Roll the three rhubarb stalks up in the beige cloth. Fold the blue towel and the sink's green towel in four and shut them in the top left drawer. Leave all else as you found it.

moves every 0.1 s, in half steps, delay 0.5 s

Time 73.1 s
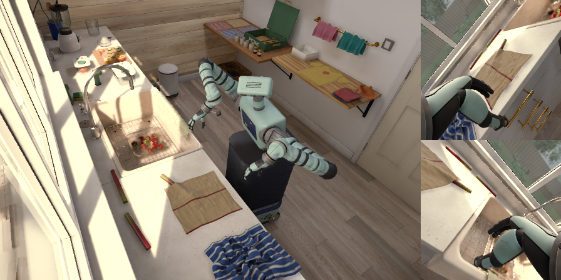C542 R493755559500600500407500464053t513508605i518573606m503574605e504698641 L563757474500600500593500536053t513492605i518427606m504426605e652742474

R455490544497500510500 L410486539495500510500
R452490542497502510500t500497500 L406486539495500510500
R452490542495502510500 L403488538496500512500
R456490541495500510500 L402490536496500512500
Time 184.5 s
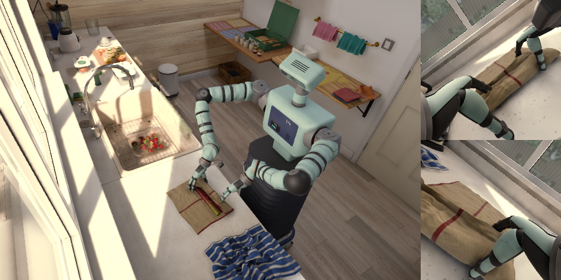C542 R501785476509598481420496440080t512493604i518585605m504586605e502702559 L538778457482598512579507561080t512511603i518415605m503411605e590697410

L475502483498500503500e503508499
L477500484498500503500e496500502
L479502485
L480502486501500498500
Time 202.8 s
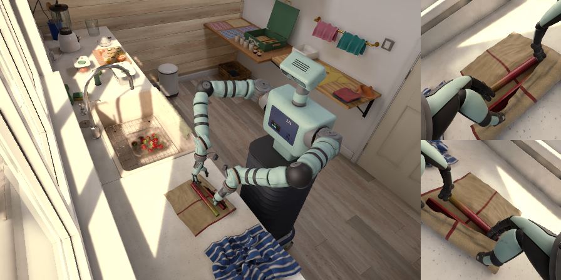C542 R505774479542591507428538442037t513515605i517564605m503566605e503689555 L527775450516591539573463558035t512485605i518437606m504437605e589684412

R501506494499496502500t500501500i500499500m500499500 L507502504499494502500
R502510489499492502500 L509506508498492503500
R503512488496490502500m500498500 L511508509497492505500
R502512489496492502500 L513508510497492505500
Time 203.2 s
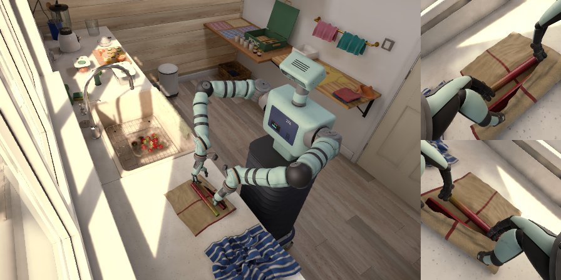C542 R505774479542591507428538442035t513516605i518563605m503564605e503689555 L527775450516591539573463558035t512485605i518437606m504437605e589684412

R502510492498494503500 L512506507496492502500
R505508496 L512508507
R508504502499498502500 L512508507499498502500
R509502505 L510508506
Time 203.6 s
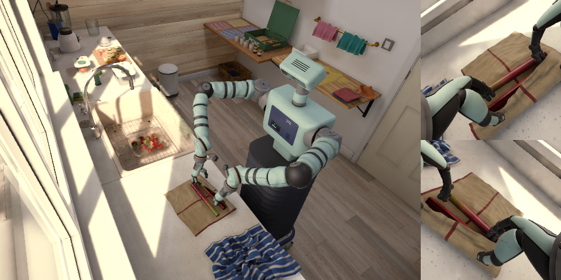C542 R505776477540591508430536439034t513516605i518562605m503564605e504692554 L528776451512592538571465561034t512484605i518437606m504437605e588684413

R510502506 L510508506
R510502506 L509508505
L508508502
Li500499500m499497502
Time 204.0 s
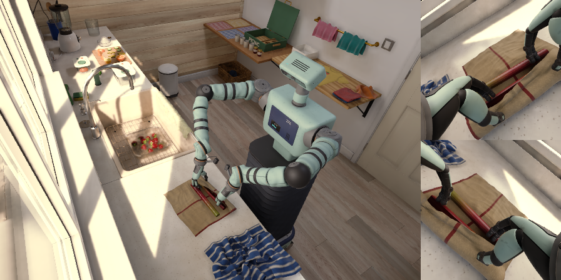C542 R505779476539592508432534436033t513516605i518562605m503563605e504693553 L530778453509592537569467565034t512484605i518437606m504437605e588685413

hold
Lm499496502
Li500498500m499495503
Lm499494503
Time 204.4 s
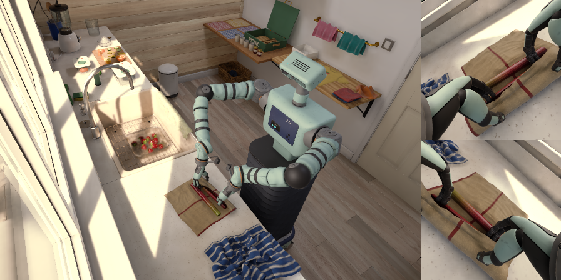C542 R507780477538592508432534435033t513516605i518562605m503563605e504694553 L531779453508593536569469565032t512484605i518438606m504440604e588686413

R501496498 Li500497500m499493503
hold
Lm498492503
R503498499 Li500501500
Li500501500m498491503
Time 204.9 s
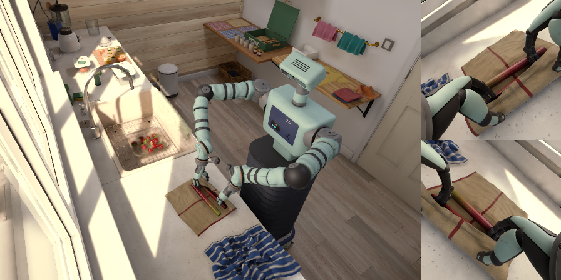C542 R507780477538592508432534435033t513516605i518562605m503563605e504694553 L531779453508593536569469565032t512484605i518438605m504440604e588686413

Rt500502500i500498500m500498500 Lt500497500i500502500m499497503
Rt500505500i500495500m500495500 L506502501t500494500i500505500m500502502
L506498501m500503501
Rt500505500i500495500m500495500 L505498503t500495500i500505500m500504500
Rt500505500i500495500m500495500 L507498504t500495500i500505500m500505500
Rt500505500i500495500m500495500 L507498504t500496500i500505500m500505500
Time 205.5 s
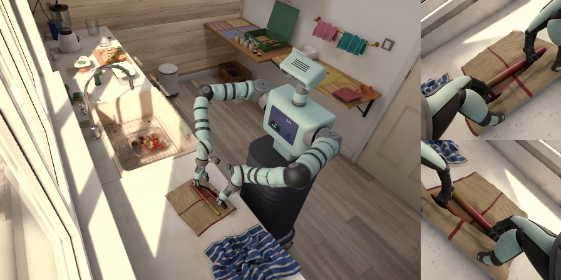C542 R507780477538592508432534435033t513516605i518562605m503563605e504694553 L531779453508593536569469565032t512484605i518437605m503440604e588686413

Rt500504500i500495500m500495500 L503500502t500496500i500505500m500505500
Rt500505500i500495500m500499500 Lt500495500i500505500m500505500
Rt500505500i500495500m500501500 L500502500t500495500i500505500m500505500
Rt500505500i500495500 Lt500495500i500505500m500505500
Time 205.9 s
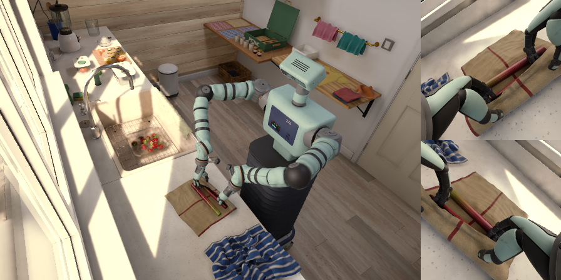C542 R507780476538592508432534435023t513521605i518557605m503558605e504694553 L531779453508593537569468565022t513478605i518442605m503444605e588685412

Rt500505500i500495500 L500500500t500495500i500505500m500505500
Rt499505500i500495500 Lt500495500i500505500m500505500
Rt499505500i500494500 Lt500495500i500505500m500505500
Rt500505500i500494499 Lt500495500i500506500m500506500
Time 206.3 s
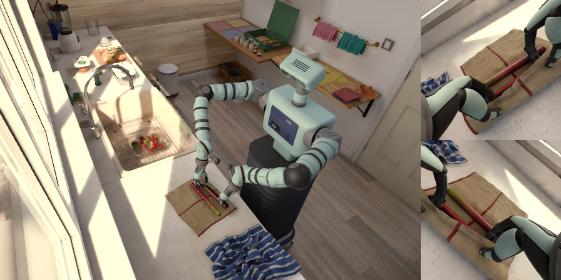C542 R507779476538592508432534435013t513527605i518551605m503553605e504694553 L532779454508593537569468565011t513473605i518448605m503450605e588686412

Rt500506500i500494499 Lt500494500i500506499m500506500
Rt500507499i499494498 Lt500493499i500507498
Rt501507498i499496499m500498500 Lt501492498i499504499m501503498
Rt502515495i498490496m500494499 Lt501484495i499509497m501507497
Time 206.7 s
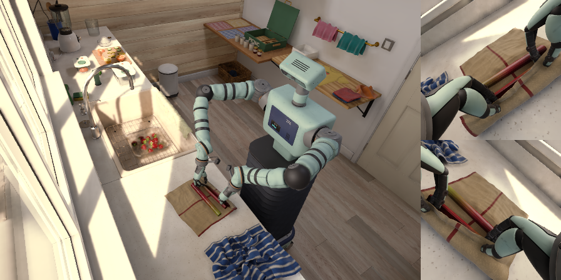C542 R507780476538592508432534435005t513532605i518546606m503555605e504694553 L531780453509593537569468565000t513467605i518454606m503456606e588686412

Rt503522491i498484493m500492497
Rt502518494i498487495m500494499 Lt501484495i499510496
Rt503516494m500497499 Lt501483494i498510496m501507496
Rt504516494i499486495 Lt501480493i498511495
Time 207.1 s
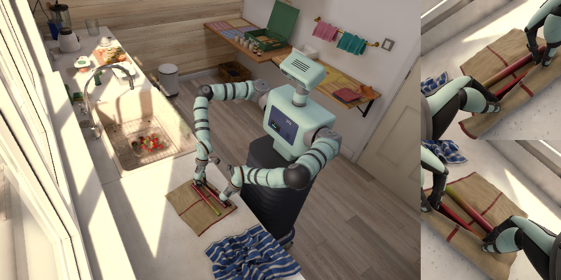C542 R507780476538592508432534435002t512535606i519543606m503555605e504694553 L531779454508593537569468565000t512467606i518457606m503459607e588686413

Rt503519493i498485494m500498499 Lt502478492i498513494m501508495
Rt503520492i498485493m500497499 Lt502476491i498514494m501509495
Rt503521492i497484493 Lt502475490i498516493
Rt503522491i497484493m500496499 Lt504473489i500518492m502510495
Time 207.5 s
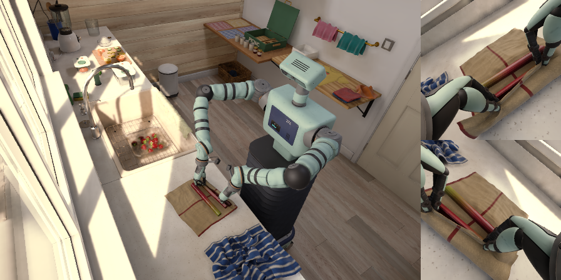C542 R507779476538592508432534435000t511537605i517544606m503549604e504694553 L531780454508593537569468565000t513466606i519458606m503460607e588686413

Rt504524490i497483492
hold
Lm499510494
hold
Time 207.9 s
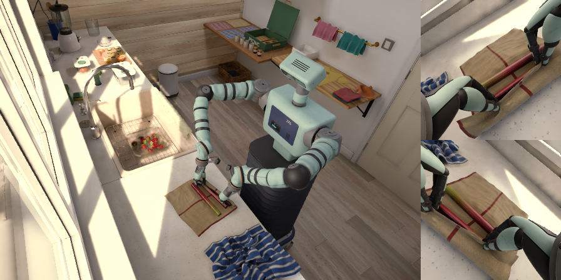C542 R507779476538592508432534435000t512537605i519542605m503548604e504694553 L531780454508593537569468565000t512465606i515456606m502460607e588686413

hold
hold
hold
hold
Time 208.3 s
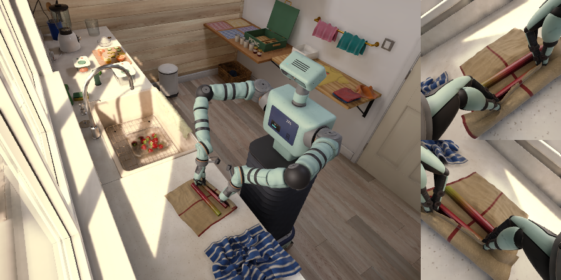C542 R507779476538592508432534435000t511538605i519542605m503547604e504694553 L531780454508593537569468565000t514465606i519458605m506460607e588686413

hold
hold
hold
hold
